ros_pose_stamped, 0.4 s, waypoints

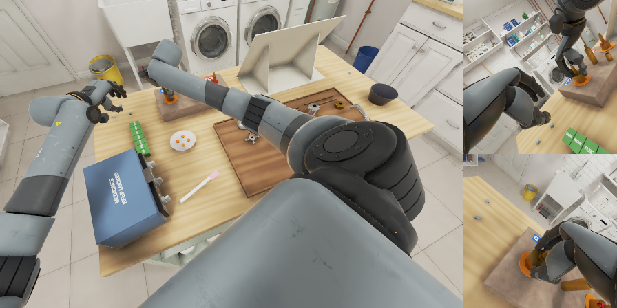R 758 -261 88, -1 4 -100, 97 -22 -2, 33, tips 16 22 124, 26 71 124, 6 71 124, -13 40 60. L 744 -80 148, 33 -33 -88, -62 63 -47, 32, tips 17 -23 124, 26 -71 125, 6 -71 124, -15 -71 121. Base. Head -40 57. Camera 104 -46 589, 42 -36 -83, -65 -76 0
right_pose: {position: {x: 0.7579, y: -0.2606, z: 0.0878}, orientation: {x: -0.782, y: -0.622, z: -0.011, w: 0.020}}
right_gripper: {position: 0.0332}
right_thumb: {thumb_x: 0.0160, thumb_y: 0.0216, thumb_z: 0.1237}
right_index: {index_x: 0.0258, index_y: 0.0715, index_z: 0.1244}
right_middle: {middle_x: 0.0056, middle_y: 0.0709, middle_z: 0.1240}
right_ring: {ring_x: -0.0132, ring_y: 0.0401, ring_z: 0.0600}
left_pose: {position: {x: 0.7445, y: -0.0795, z: 0.1480}, orientation: {x: -0.368, y: 0.898, z: -0.221, w: 0.094}}
left_gripper: {position: 0.0316}
left_thumb: {thumb_x: 0.0171, thumb_y: -0.0227, thumb_z: 0.1238}
left_index: {index_x: 0.0257, index_y: -0.0708, index_z: 0.1247}
left_middle: {middle_x: 0.0056, middle_y: -0.0707, middle_z: 0.1244}
left_ring: {ring_x: -0.0147, ring_y: -0.0711, ring_z: 0.1211}
base: {forward: 0.0000, left: 0.0000, turn_left: 0.000}
head: {pan: -0.703, tilt: 0.987}

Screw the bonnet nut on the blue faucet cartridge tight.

right_pose: {position: {x: 0.7589, y: -0.2601, z: 0.0864}, orientation: {x: -0.956, y: -0.292, z: -0.004, w: 0.019}}
right_gripper: {position: 0.0190}
right_thumb: {thumb_x: 0.0180, thumb_y: 0.0325, thumb_z: 0.1217}
right_index: {index_x: 0.0258, index_y: 0.0665, index_z: 0.1234}
right_middle: {middle_x: 0.0056, middle_y: 0.0669, middle_z: 0.1230}
right_ring: {ring_x: -0.0132, ring_y: 0.0411, ring_z: 0.0570}
left_pose: {position: {x: 0.7448, y: -0.0793, z: 0.1478}, orientation: {x: -0.368, y: 0.898, z: -0.221, w: 0.094}}
left_gripper: {position: 0.0317}
left_thumb: {thumb_x: 0.0172, thumb_y: -0.0224, thumb_z: 0.1239}
left_index: {index_x: 0.0255, index_y: -0.0709, index_z: 0.1247}
left_middle: {middle_x: 0.0056, middle_y: -0.0701, middle_z: 0.1246}
left_ring: {ring_x: -0.0151, ring_y: -0.0710, ring_z: 0.1212}
base: {forward: -0.0001, left: 0.0000, turn_left: 0.000}
